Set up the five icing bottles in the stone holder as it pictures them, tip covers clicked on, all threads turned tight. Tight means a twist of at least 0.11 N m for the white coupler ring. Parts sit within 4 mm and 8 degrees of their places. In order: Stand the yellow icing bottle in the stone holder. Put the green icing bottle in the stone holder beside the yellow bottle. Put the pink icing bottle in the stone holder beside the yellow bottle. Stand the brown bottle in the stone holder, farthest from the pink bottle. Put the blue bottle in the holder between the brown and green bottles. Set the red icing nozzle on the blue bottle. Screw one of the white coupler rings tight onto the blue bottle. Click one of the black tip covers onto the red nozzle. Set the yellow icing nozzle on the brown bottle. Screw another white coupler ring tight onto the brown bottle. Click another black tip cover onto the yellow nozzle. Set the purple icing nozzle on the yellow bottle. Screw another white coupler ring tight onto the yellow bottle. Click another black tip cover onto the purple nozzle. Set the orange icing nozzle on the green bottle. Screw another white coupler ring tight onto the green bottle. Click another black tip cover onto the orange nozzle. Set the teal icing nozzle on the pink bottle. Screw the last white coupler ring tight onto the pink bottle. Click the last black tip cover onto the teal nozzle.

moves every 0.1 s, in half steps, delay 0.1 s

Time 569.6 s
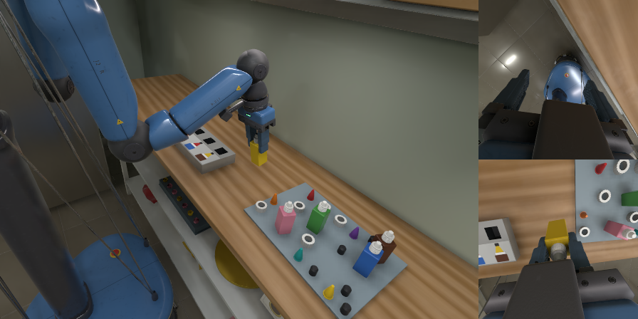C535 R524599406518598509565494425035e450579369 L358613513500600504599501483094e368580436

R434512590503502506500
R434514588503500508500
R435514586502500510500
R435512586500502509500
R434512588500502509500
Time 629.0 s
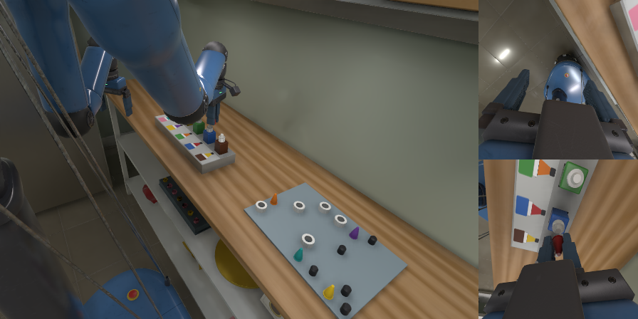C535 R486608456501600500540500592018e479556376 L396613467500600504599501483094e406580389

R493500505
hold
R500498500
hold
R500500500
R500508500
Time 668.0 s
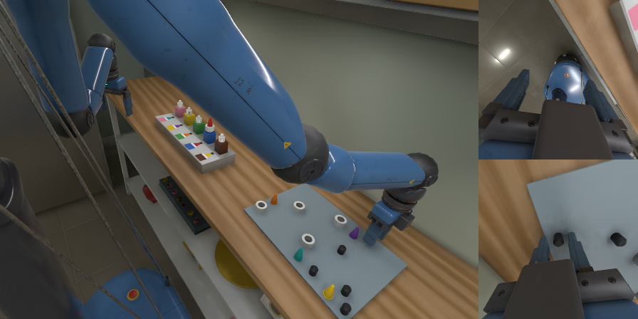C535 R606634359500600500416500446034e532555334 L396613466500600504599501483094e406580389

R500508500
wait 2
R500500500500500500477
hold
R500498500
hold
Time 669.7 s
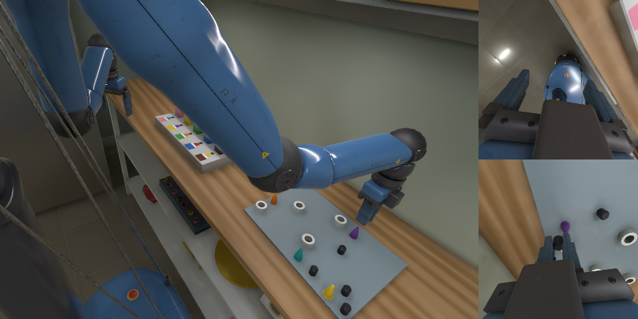C535 R596622367500600500418500442017e524562335 L396613466500600504599501483094e406580389

R418484568500492500500
R418484568500492500500
R417484565501492503500
R417484565501494503500
R419484566500494500500
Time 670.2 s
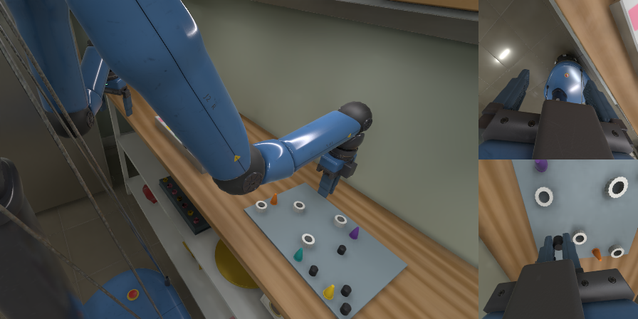C535 R573618386500600500423500436017e510569339 L396613466500600504599501483094e406580389

R420484567500492500500
R419484566501492503500
R419484566501492503500
R419482566500492500500
R419482566500492500500
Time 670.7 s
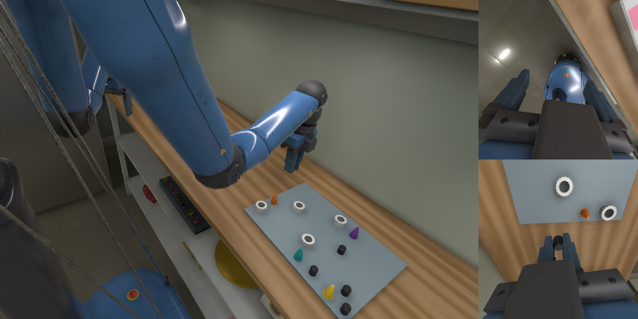C535 R550613404500600500428500431017e500571344 L396613466500600504599501483094e406580389

R419482566502492501500
R420482567502494501500
R420484567500494500500
R419484566500492500500
R419482566502492501500
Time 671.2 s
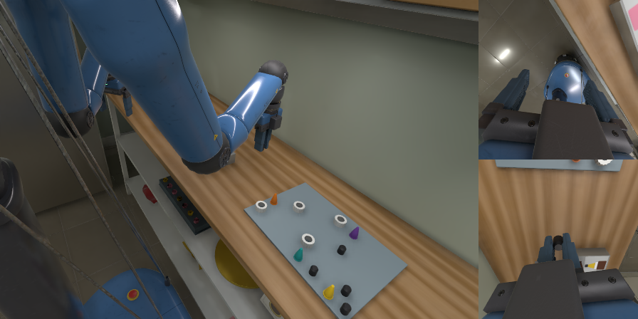C535 R528609423501600500433500426017e493570352 L396613466500600504599501483094e406580389

R419482566501492503500
R419482566499492502500
R419484566500494500500
R419484566502494501500
R419482566502492501500
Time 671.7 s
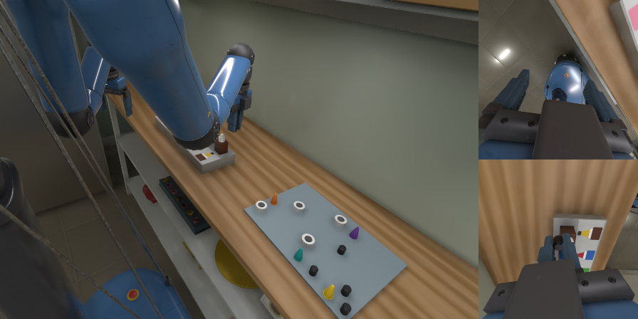C535 R505604441500600500438500422017e487564364 L396613466500600504599501483094e406580389

R421482565500492500500
R430488556500494500500
R443494545502496501500
R465502529502496501500
R483506516
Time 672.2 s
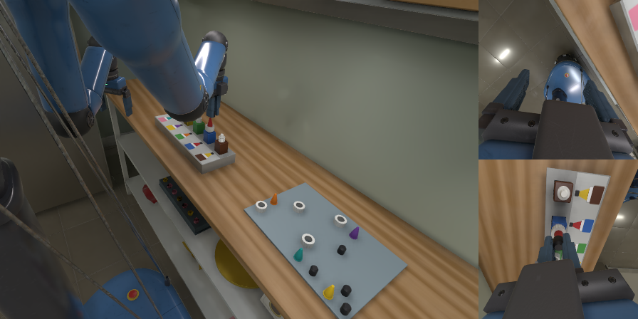C535 R486601456500600500443500418017e479555377 L396613467500600504599501483094e406580389

R495504504
hold
hold
hold
R500508500
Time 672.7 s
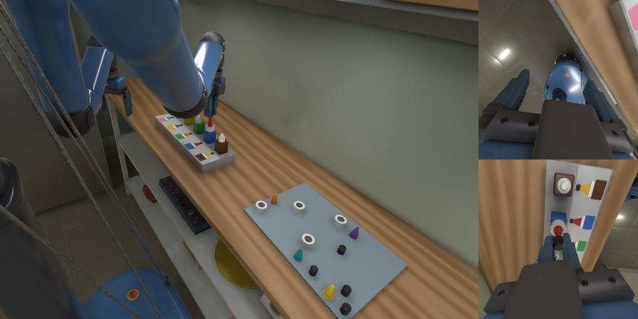C535 R485602457500600500443500418017e478554378 L396613466500600504599501483094e406580389

R500516500
R500520500
R500522500
R500522500
R498522499
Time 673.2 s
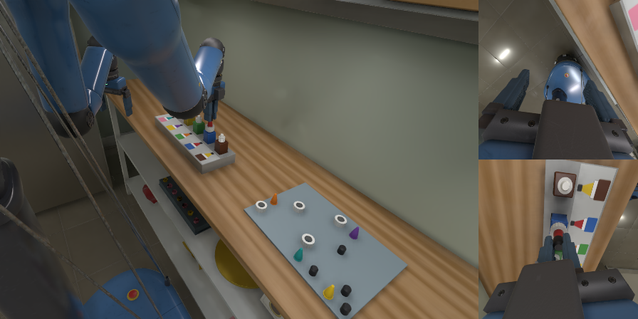C535 R485607457500600500443500418017e478554378 L396613466500600504599501483094e406580389

R499528497
R499536497
R501538498
hold
R501520498
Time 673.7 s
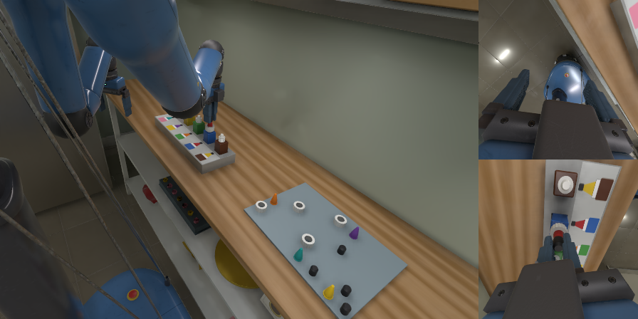C535 R485608458500600501443501418018e478554378 L396613466500600505599501483094e406580389

R500502496
R501488498
R501476498
R499476497
hold
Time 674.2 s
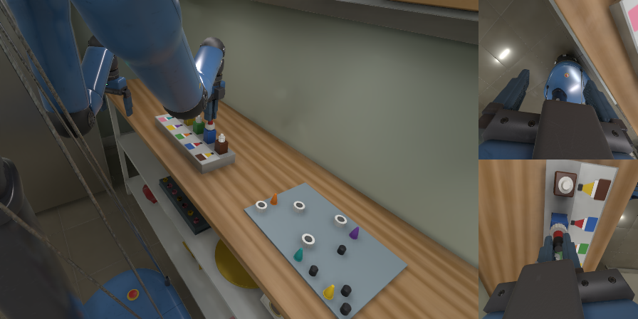C535 R485605458500600500443500418017e478554378 L397613467500600504599501483094e406580389

R498496499
hold
hold
hold
R502498501
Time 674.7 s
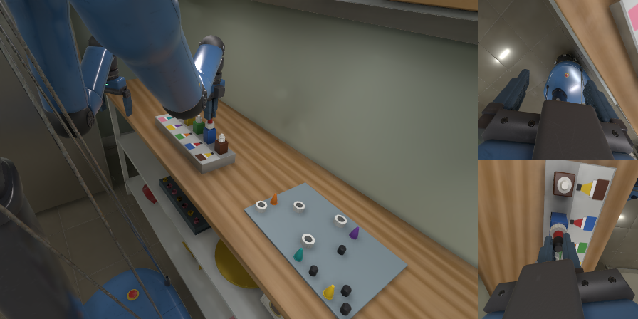C535 R485605458500600500443500418017e478554378 L396613467500600504599501483094e406580389

hold
hold
hold
R500510500
R500520500
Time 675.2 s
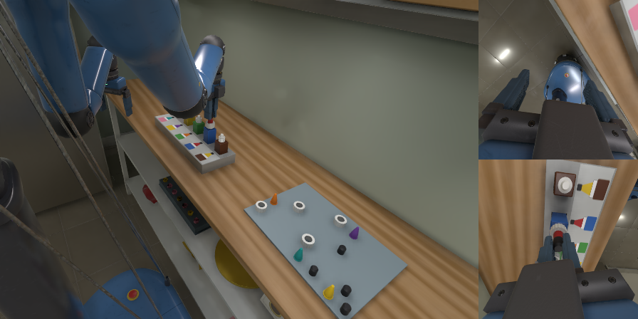C535 R485605458500600500443500418017e478554378 L396613466500600504599501483094e406580389

R501518498
R501510498
hold
R498502499
hold
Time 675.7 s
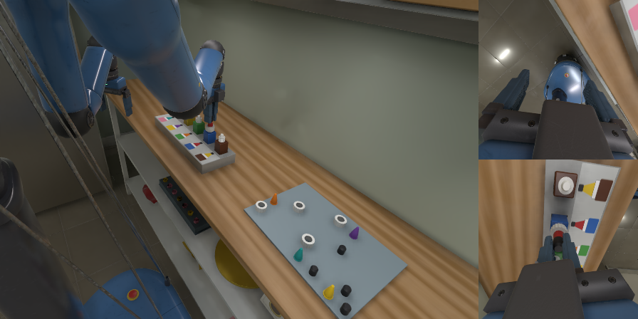C535 R485608458500600500443500418017e478554378 L396613466500600504599501483094e406580389

R500502500
R500504500500500500522
hold
hold
hold
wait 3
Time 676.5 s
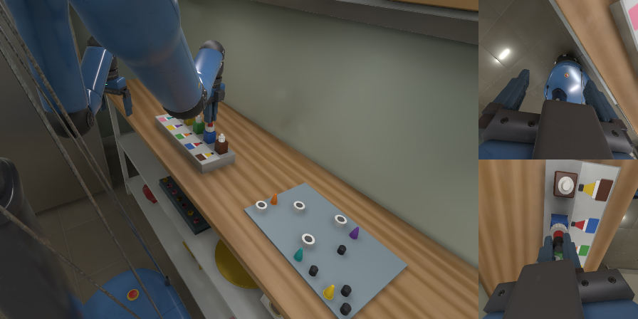C535 R485608458500600500443500418024e478554378 L396613466500600504599501483094e406580389

R500498500
R501492498
R501470498
R504448493
R518454469500498500500
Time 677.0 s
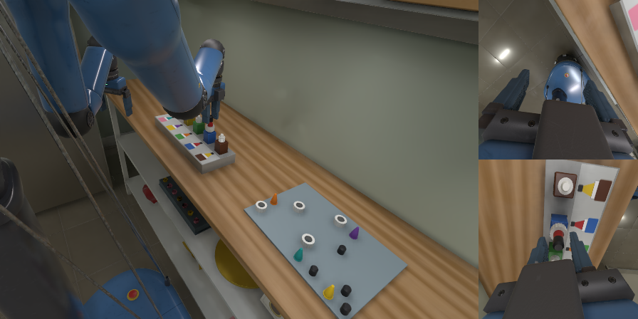C535 R485606457500600500443500418039e478554378 L396613466500600504599501483094e406580389

R535474441500494500500
R546496420500492500500
R553512410500492500500
R555518407505494498500
R557520408508492497500
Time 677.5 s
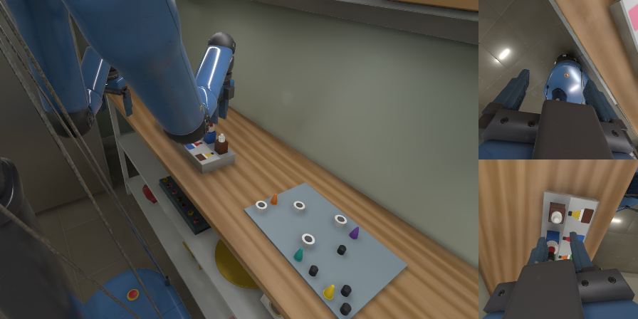C535 R495600442500600501448501415039e482564365 L396613467500600504599501483094e406580389

R557520408506492497500
R555520407505492496500
R555520407502492496500
R555520407499492497500
R557520408496494498500
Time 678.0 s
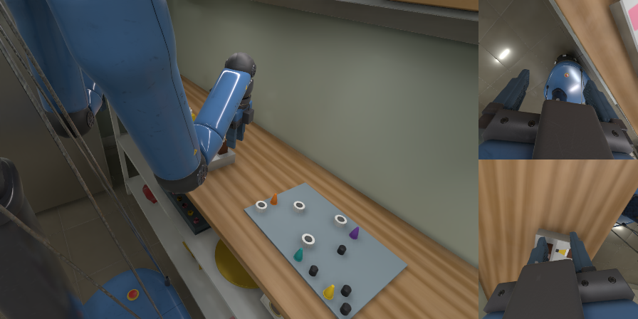C535 R510605416503600508454508411039e483576341 L396613466500600504599501483094e406580389

R555520407496494498500
R555520407496492498500
R555520407494492499500
R556518405494492499500
R556518405493492501500
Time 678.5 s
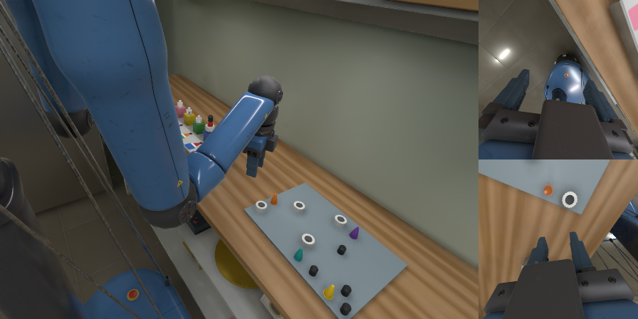C535 R526611390503600505461506408039e481580325 L396613466500600504599501483094e406580389

R555520407494494503500
R555520407494494503500
R555520407495492502500
R556518405496492500500
R556518405497492501500
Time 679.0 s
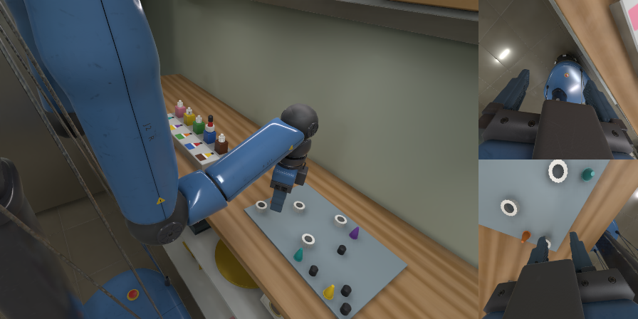C535 R541616364500600501467501405039e479580318 L396613466500600504599501483094e406580389

R555520407498492499500
R557520408498492499500
R558520406498492499500
R559518407498494499500
R555520411498494499500
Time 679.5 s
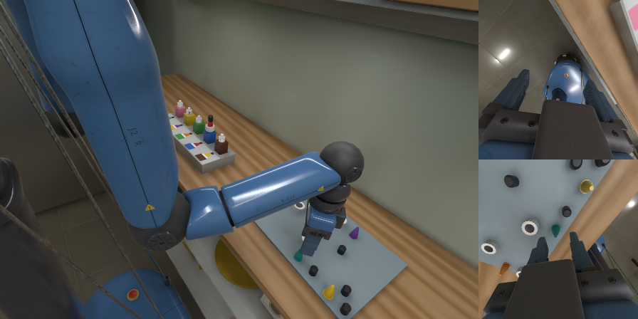C535 R556621338500600501475501403039e481580316 L396613466500600504599501483094e406580389

R545522426498494499500
R534520448498494499500
R518510473
R506502492
hold
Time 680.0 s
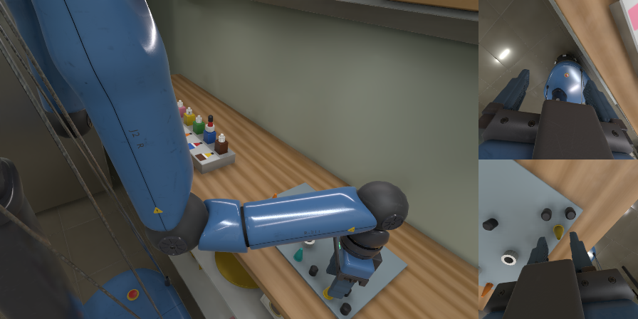C535 R566626321500600500480500402039e487579315 L397613466500600504599501483094e406580389

hold
R500514500
R500528500
R500536500
R500538500
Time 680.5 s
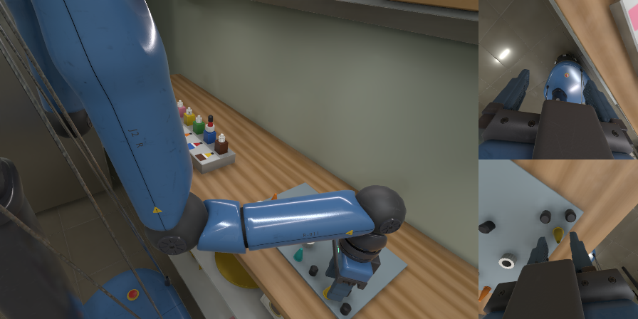C535 R566629321500600500480500402039e487579315 L396613466500600504599501483094e406580389

R500530500
R500518500
hold
hold
hold
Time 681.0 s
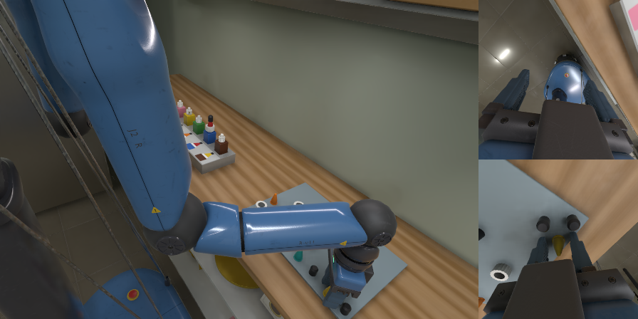C535 R566636321500600500480500402039e487580315 L396613466500600504599501483094e406580389

R500500500
R500500500500500500476
hold
hold
hold
hold
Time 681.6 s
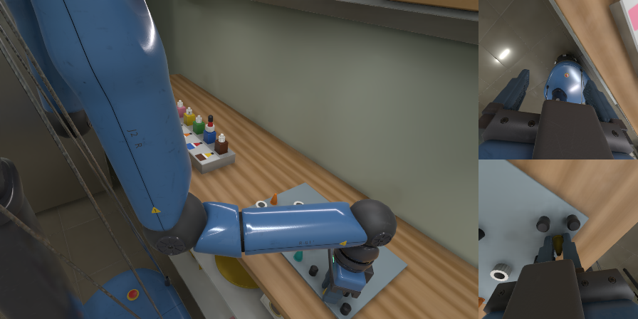C535 R566636321500600500480500402018e487580315 L396613466500600504599501483094e406580389

hold
R499496502500500500496
R496474507500498500500
R491452518500494500500
R474452545500482500500
R459462571500470500500
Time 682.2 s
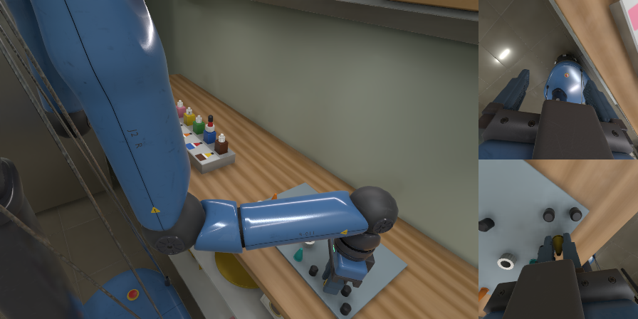C535 R565629324500600500483500401018e486580315 L397613466500600504599501483094e406580389

R449472586500466500500
R449480591502466501500
R449484591502466501500
R448486592502466501500
R448486592502466501500
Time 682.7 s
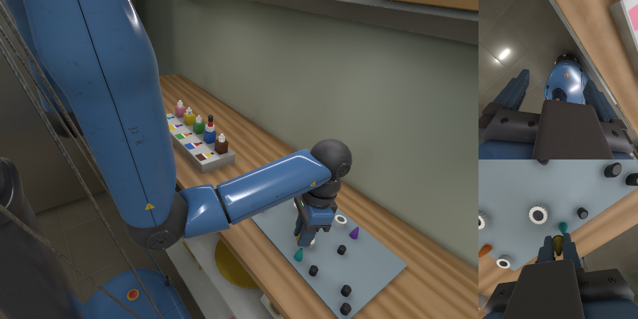C535 R551623348501600499515499401018e479580317 L396613467500600504599501483094e406580389

R448486592502464501500
R448486592501464503500
R448484592501466503500
R448484592502466501500
R448486592500466500500
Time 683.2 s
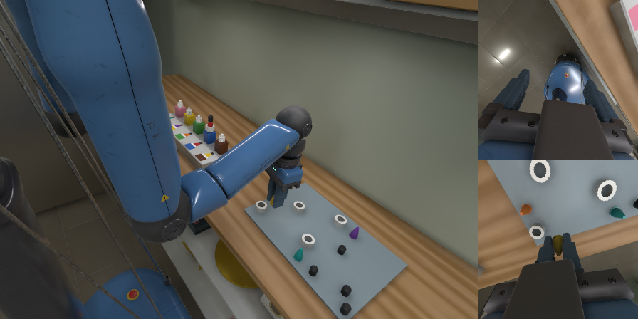C535 R536618373500600500547500412018e480580320 L396613466500600504599501483094e406580389

R450486593500466500500
R450484593502466501500
R448484592502464501500
R448484592502464501500
R448484592501466503500
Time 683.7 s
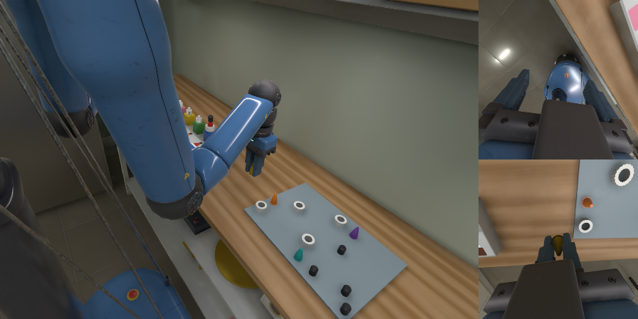C535 R522614398501600500573499432018e483578331 L396613466500600504599501483094e406580389

R448484592499466502500
R450484593500466500500
R450484593502466501500
R449486591502466501500
R450486589502468501500
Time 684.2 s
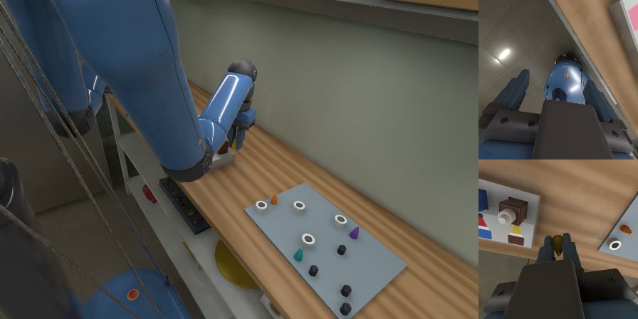C535 R508610424500600499591500459018e484573349 L396613467500600504599501483094e406580389

R456490576502472501500
R463494562502476501500
R476496542502484501500
R488498523500492500500
hold
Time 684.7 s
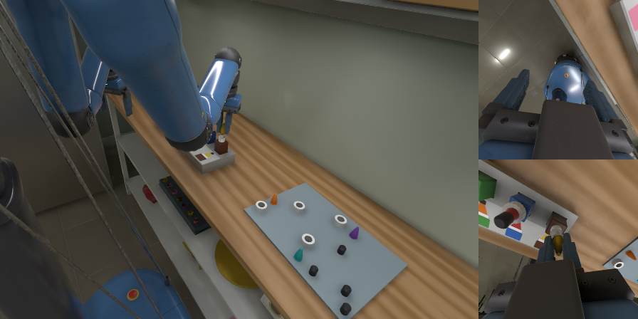C535 R498608441500600500598500480018e483565364 L396613467500600504599501483094e406580389

hold
R501500498
hold
hold
R498506499
R499514497
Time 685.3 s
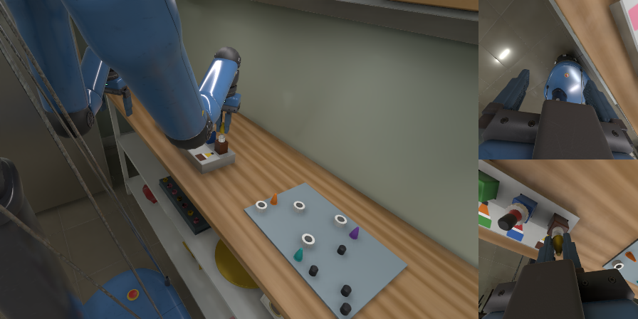C535 R498609442500600500598500480018e483564365 L396613466500600504599501483094e406580389

R499518497
R501518498
R500514500
R500508500
R500504500
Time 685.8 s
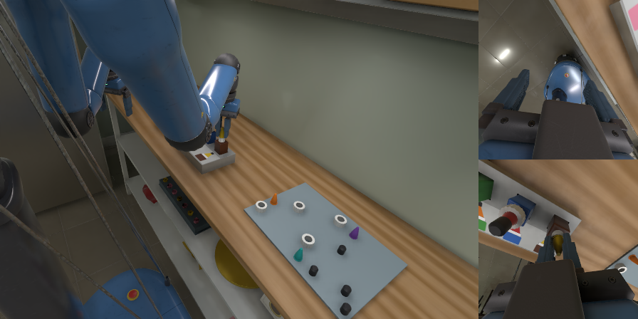C535 R498613441500600499598500480018e482565364 L396613466500600504599501483094e406580389

hold
hold
R500500500500498500532
hold
hold
hold
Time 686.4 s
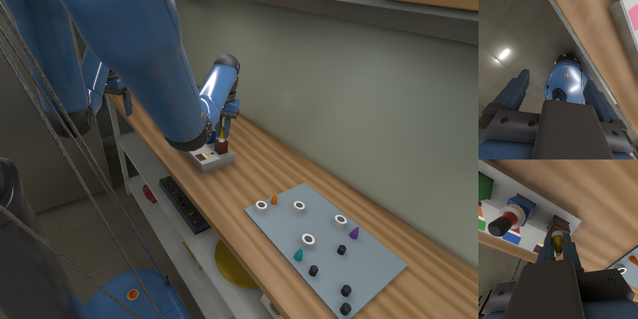C535 R497613441500600500598500481020e482565364 L396613466500600504599501483094e406580389

hold
hold
hold
hold
R500484500
R500454500
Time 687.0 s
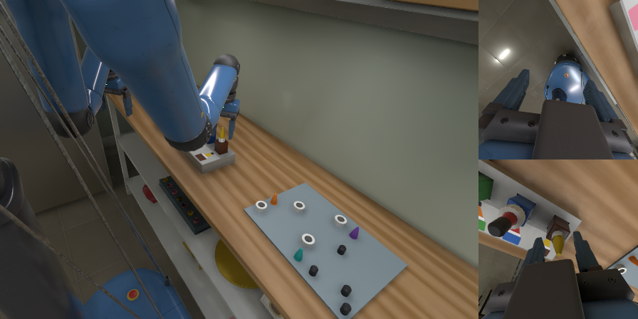C535 R497613441500600499598500481050e482565364 L396613466500600504599501483094e406580389

R509440491500496500500
R527448478500486500500
R550470460503476499500
R570496448503470499500
R580514440500464500500
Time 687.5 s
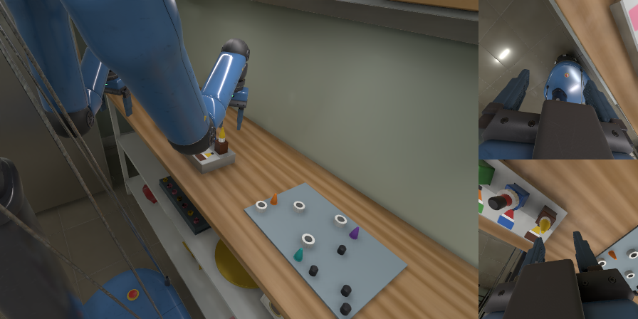C535 R505601436500600501600500494050e485566362 L396613467500600504599501483094e406580389

R581520438498462499500
R581524438498462499500
R580524440498462499500
R580522440498464499500
R581522438498464499500
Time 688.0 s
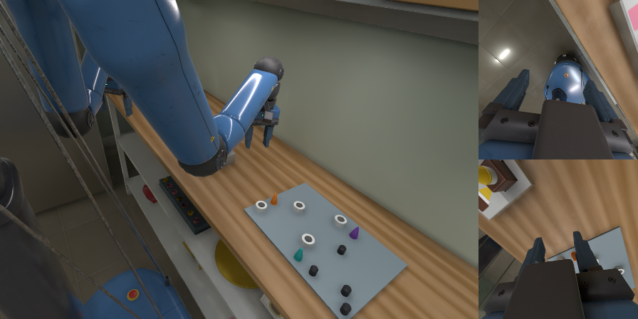C535 R528607419500600501595500530050e492570351 L396613466500600504599501483094e406580389

R581522438498462499500
R581524438500462500500
R581524438500462500500
R580522440501462498500
R580522440499462497500
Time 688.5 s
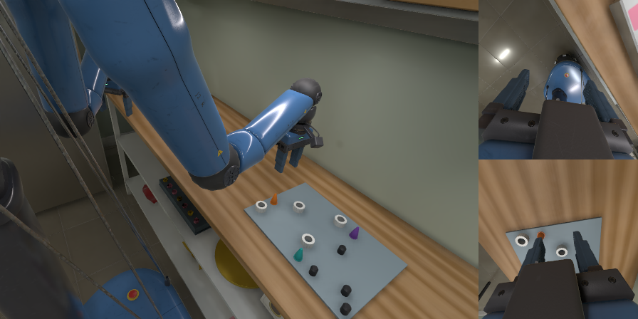C535 R551614402499600500579500561050e498572344 L396613466500600504599501483094e406580389

R580522440499462497500
R580522440500462500500
R580522440500462500500
R581522438499462497500
R581524438499462497500
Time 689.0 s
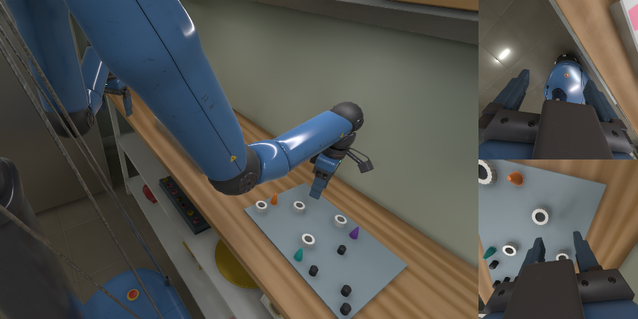C535 R573621385499600500552500585050e508570340 L396613466500600504599501483094e406580389

R570524446500466500500
R555522459500472500500
R535516475501482498500
R514506489
hold
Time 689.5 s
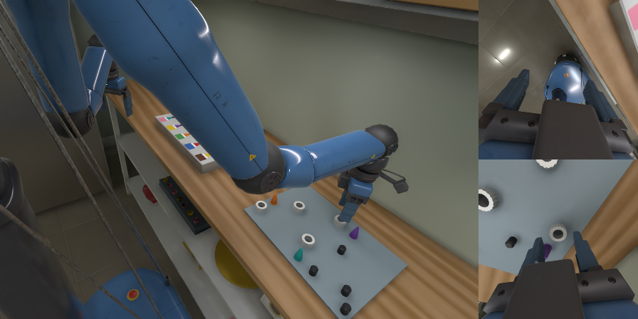C535 R589626374500600501529500596050e517566337 L397613466500600504599501483094e406580389

hold
hold
hold
R500516500
R497532501
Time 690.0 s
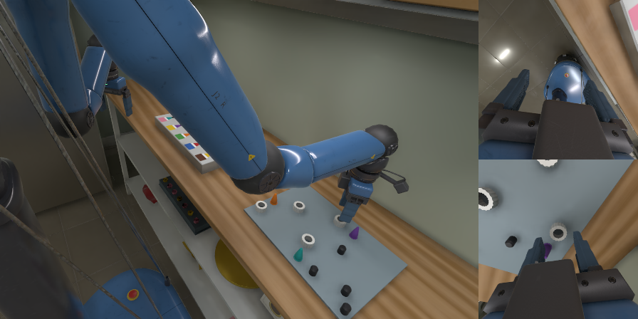C535 R589627374500600501529499596050e517566337 L396613466500600504599501483094e406580389

R497538501
R499536502
R500528500
R500518500
R500508500
